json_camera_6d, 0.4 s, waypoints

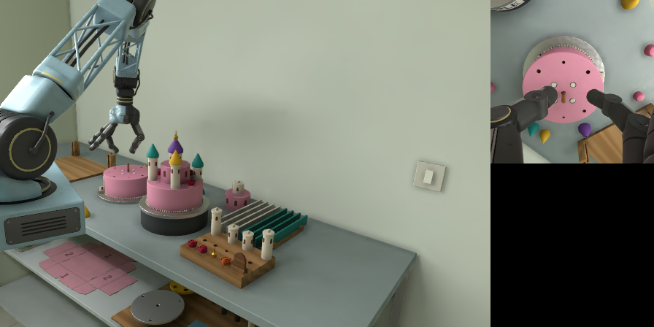R -481 -62 1599, -11 95 30, -96 -2 -28, 39, tips 0 -32 176, 30 118 163, 0 30 178, -30 125 157. Base. Camera 658, 6 -95 -29
{"arm": {"position": [-0.481, -0.062, 1.599], "rotation": [0.257, 0.315, -0.914, -0.961, -0.020, -0.277], "gripper": 0.039, "thumb": [0.000, -0.032, 0.176], "index": [0.030, 0.118, 0.163], "middle": [0.000, 0.030, 0.178], "ring": [-0.030, 0.125, 0.157]}, "base": [0.000, 0.000, 0.000]}

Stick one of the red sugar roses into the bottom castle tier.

{"arm": {"position": [-0.463, -0.070, 1.498], "rotation": [0.282, 0.304, -0.910, -0.954, -0.008, -0.298], "gripper": 0.039, "thumb": [0.000, -0.032, 0.176], "index": [0.030, 0.120, 0.160], "middle": [0.000, 0.030, 0.178], "ring": [-0.030, 0.125, 0.157]}, "base": [0.000, 0.000, 0.000]}
